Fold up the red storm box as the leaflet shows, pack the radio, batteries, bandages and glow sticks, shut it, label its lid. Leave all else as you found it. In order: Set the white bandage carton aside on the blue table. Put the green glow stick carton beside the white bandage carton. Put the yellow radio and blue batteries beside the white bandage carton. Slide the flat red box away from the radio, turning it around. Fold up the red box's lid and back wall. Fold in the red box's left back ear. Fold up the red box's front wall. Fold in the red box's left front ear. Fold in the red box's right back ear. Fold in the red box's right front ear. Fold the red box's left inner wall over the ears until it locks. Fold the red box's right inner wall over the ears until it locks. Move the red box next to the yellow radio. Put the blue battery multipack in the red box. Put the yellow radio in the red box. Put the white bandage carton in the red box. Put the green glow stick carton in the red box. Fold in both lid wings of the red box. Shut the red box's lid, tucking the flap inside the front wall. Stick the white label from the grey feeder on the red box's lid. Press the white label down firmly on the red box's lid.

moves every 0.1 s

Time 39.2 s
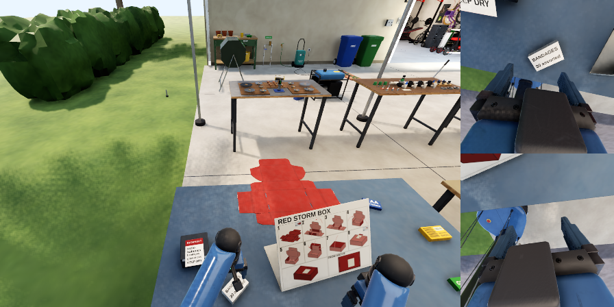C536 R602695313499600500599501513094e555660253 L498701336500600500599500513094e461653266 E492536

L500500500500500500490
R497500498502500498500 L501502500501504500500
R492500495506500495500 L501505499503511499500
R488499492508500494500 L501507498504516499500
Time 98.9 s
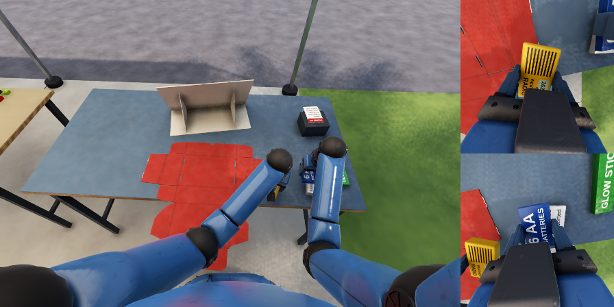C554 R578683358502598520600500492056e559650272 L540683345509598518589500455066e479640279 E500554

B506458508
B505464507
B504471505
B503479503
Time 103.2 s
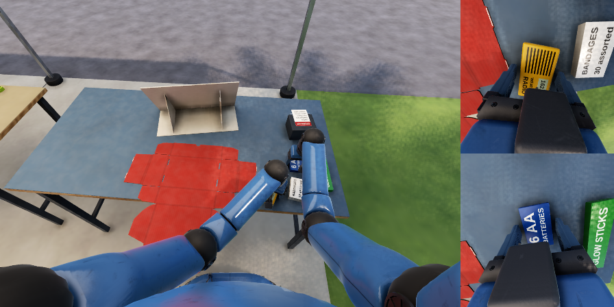C554 R574697381502598520600500492072e560642290 L541697345509598518589500455082e479641278 E500554

R500480499 L500480500
R500476500 L500476500
R500480500 L500480500
R500490500 L500490500
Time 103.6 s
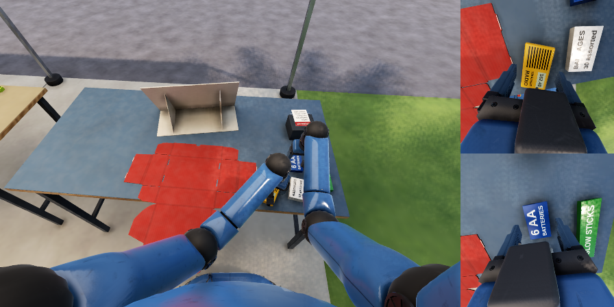C554 R574689381502598521600500492072e560642291 L541688346510598519589500455082e479641278 E500554

hold
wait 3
R500500500
hold
hold
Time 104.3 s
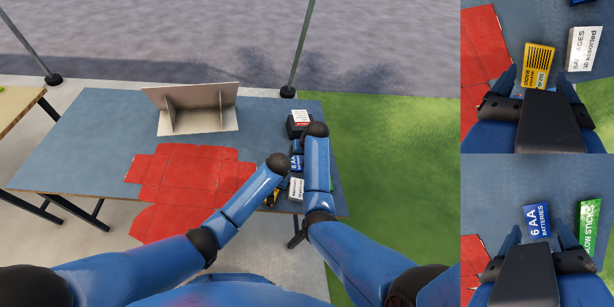C554 R574689381502598520600500492072e560642291 L541688345509598518589500455082e479641278 E500554

R479502503499499500460 L477495501500498500460
R458503507498498500460 L453490501499496500460
R449503508498498500460 L443490500498495500460
R450503507498498500460 L443490501498494500500
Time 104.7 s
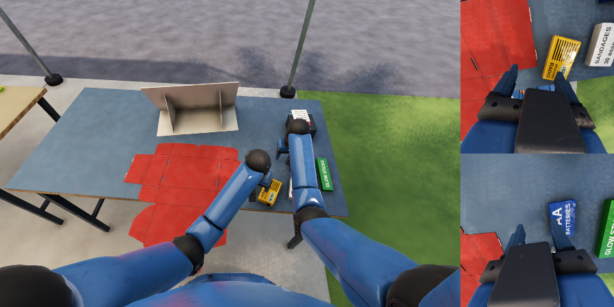C554 R557691384501598518600500494048e555640293 L522684346509598517592499460069e471645275 E500554

R451503507497498500460 L444491501499494501460
R452504508497498501460 L446493501499495502460
R452503508497498501500 L445495501499495501460
R452503507497498500500 L444497501499495501463
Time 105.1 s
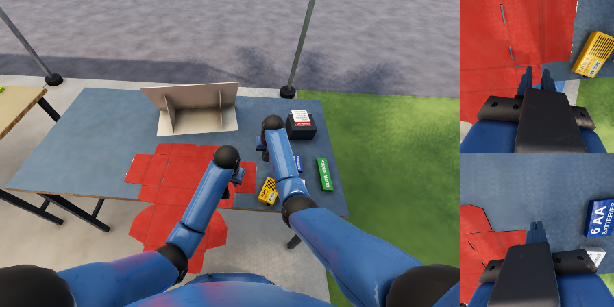C554 R535692387501599513600500497000e546636299 L497681346507598517595499468015e459649270 E500554

R451503507498498500500 L444499501499495501500
R452503507498498501500 L444500501499494501500
R456503507498498501500 L444501501499494501500
R464502506498498500500 L445501501499495501500
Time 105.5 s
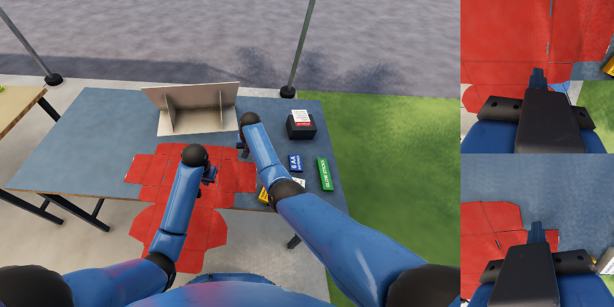C554 R515694390500600509600500500000e537628307 L473682347505599516597499476000e452652266 E500554

R480501503 L445500501499495501500
L445500501499495501500
R500500499500500501500 L445501501499495501500
L446502501499494501500
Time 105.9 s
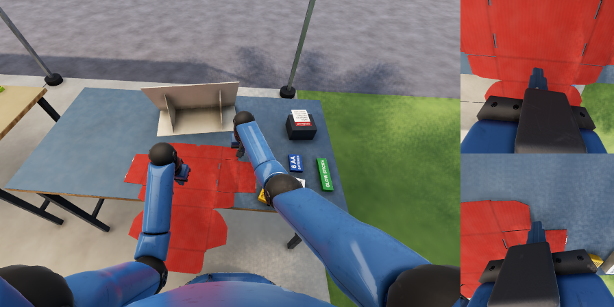C554 R512694391500600509600500500000e534625309 L449682347503599515599499484000e446652264 E500554

L445505501499494501500
L445507501499495501500
L446510501498495501500
L447513501498495501500
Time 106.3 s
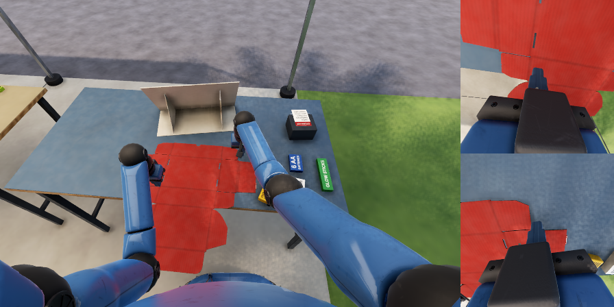C554 R512694391500600509600500500000e534625309 L425686347502599512600499492000e441652265 E500554

L447515502498495501500
L448516502498495501500
L452515501498495501500
L458513501498496501500
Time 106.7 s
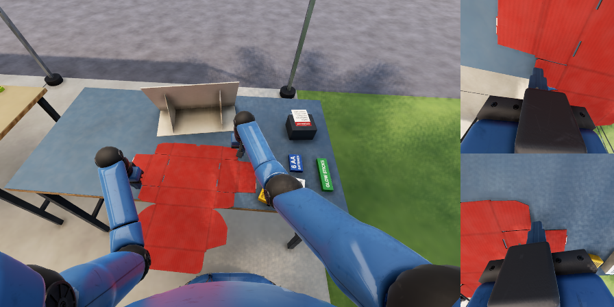C554 R512694391500600509600500500000e534625309 L403693348501600509600499499000e435650270 E500554

R500499500 L475508501498498501500
L492503500499499501500
hold
hold
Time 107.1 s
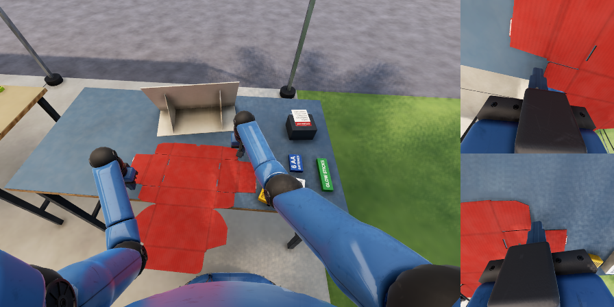C554 R512694391500600509600500500000e534625309 L399694348500600508600500500000e432649272 E500554

hold
R500500500
L500500501
hold
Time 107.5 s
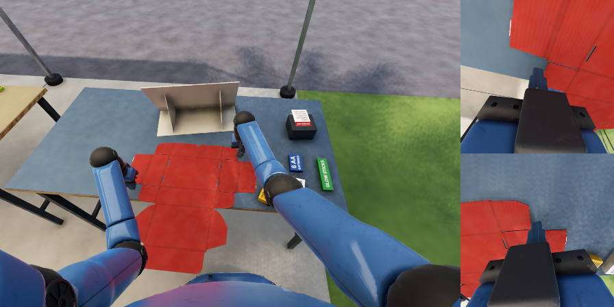C554 R512694391500600509600500500000e534625309 L399694348500600508600500500000e432649272 E500554

hold
hold
R501510499 L501510502
R501519498 L502519504
R499518498 L503517504
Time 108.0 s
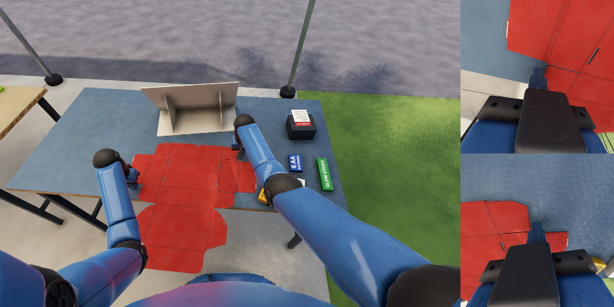C554 R512698390500600509600500500000e534624310 L399698349500600508600500500000e432649272 E500554

R497510499 L503510503
R498504499 L502505501
hold
R500501499
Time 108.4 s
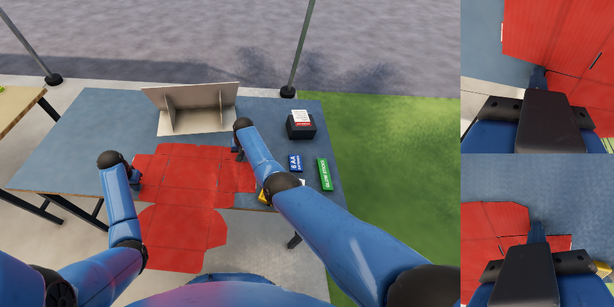C554 R512701390500600509600500500000e533623310 L400701350500600508600500500000e433649273 E500554

hold
hold
B500502499
B499504498
B498507497
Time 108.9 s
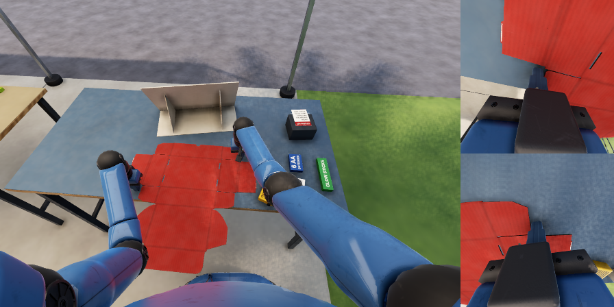C554 R511701390500600509600500500000e533623310 L400701350500600508600500500000e432649272 E500554

B497511496
L498500500501500500500 B497515494
B496517493
B495520492
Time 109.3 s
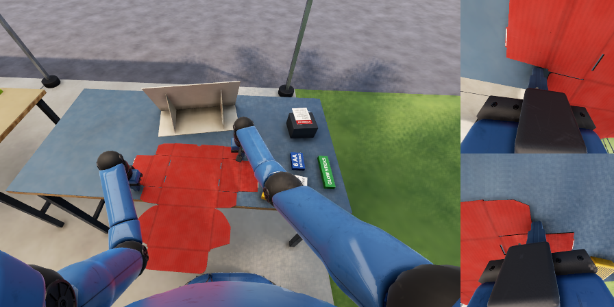C554 R512701390500600509600500500000e533623310 L400701350500600508600500500000e433649272 E500554

B494523491
B494526489
R498501498 B494528488
B493531487
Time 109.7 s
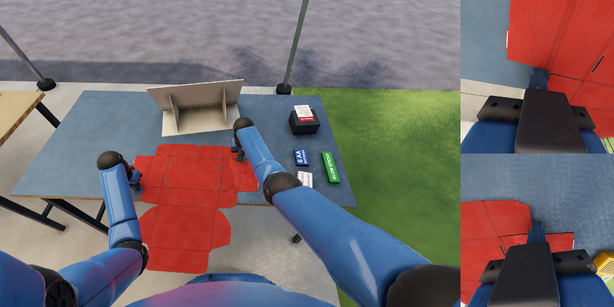C554 R512701390500600509600500500000e533624310 L400701350500600509600500500000e432649272 E500554

B492533486
B492536484
B491538483
B491541483
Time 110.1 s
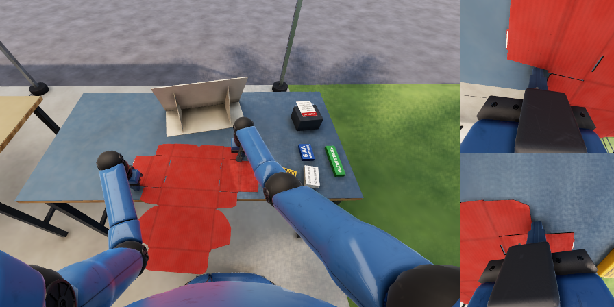C554 R512701390500600509600500500000e533624310 L400701350500600509600500500000e432649272 E500554

B490543482
B490545481
B489547480
B489548480
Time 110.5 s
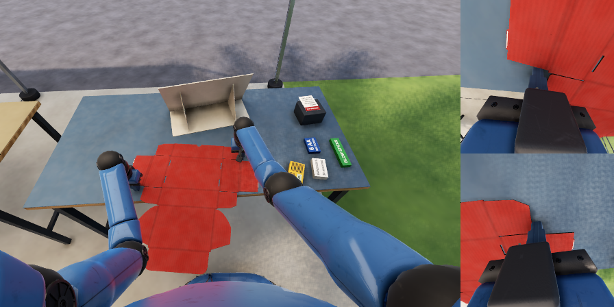C554 R512701390500600509600500500000e533624310 L400701350500600509600500500000e432649272 E500554

B489550479
B489551478
B488553477
B488554477
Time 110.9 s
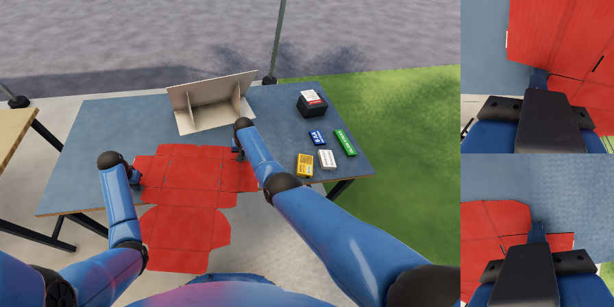C554 R512701390500600509600500500000e533624310 L400701350500600508600500500000e433649272 E500554

B488555477
B488555476
B488556476
B488556476
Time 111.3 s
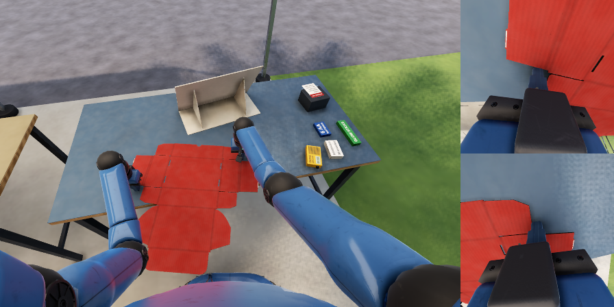C554 R512701390500600509600500500000e533624310 L400701350500600509600500500000e433649272 E500554

L500501501 B487556476
B487557476
B487557476
B488557476
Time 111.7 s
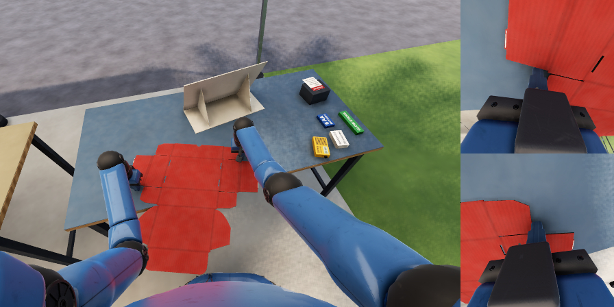C554 R512701390500600509600500500000e533624310 L400701350500600509600500500000e432649272 E500554

B488556476
B488556476
B488555476
B488553477
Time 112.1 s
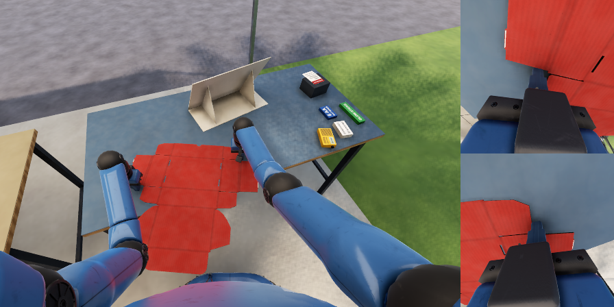C554 R512701390500600509600500500000e533624310 L400701350500600508600500500000e433649272 E500554

B488552478
B488551479
B489550479
B489548479
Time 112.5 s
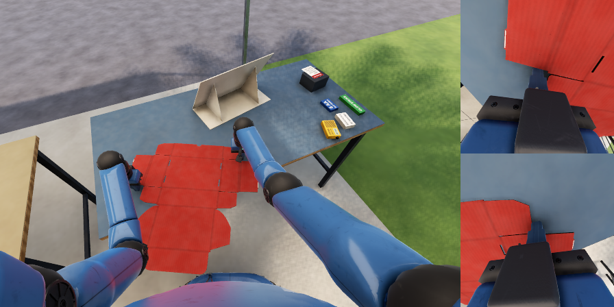C554 R512701390500600509600500500000e534624310 L400701350500600509600500500000e433649273 E500554

B490547480
B490544481
B490542482
B490540483
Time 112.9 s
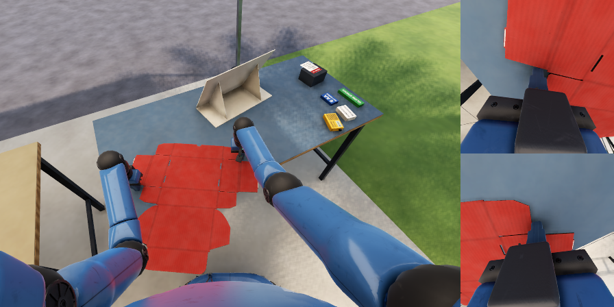C554 R512701390500600509600500500000e534624310 L400701350501600508600499500000e433649272 E500554

B491539484
B492536485
B493533486
B493530487
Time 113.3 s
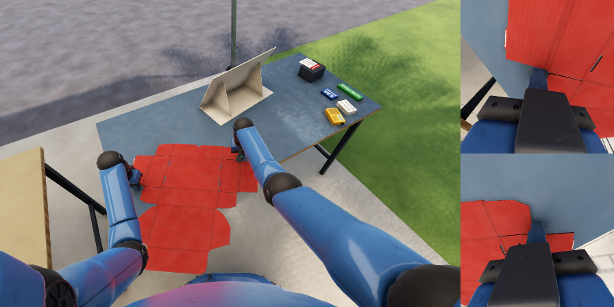C554 R512701390500600509600500500000e534624310 L400701350501600508600499500000e433649273 E500554

B493528488
B494525489
B495522491
B496519492
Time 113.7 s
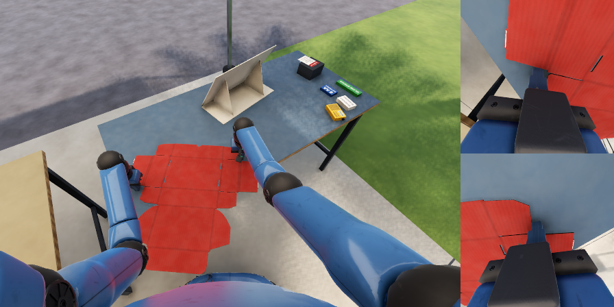C554 R512701390500600509600500500000e534624310 L400701350500600509600500500000e433649273 E500554

B496517493
B497513494
B497510496
B498507497
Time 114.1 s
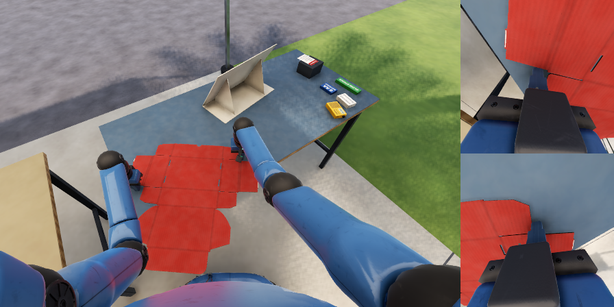C554 R512701390500600509600500500000e534624310 L400701350500600508600500501000e433649272 E500554

B499504498
hold
hold
R505501490497500500500 L502500509501500500500
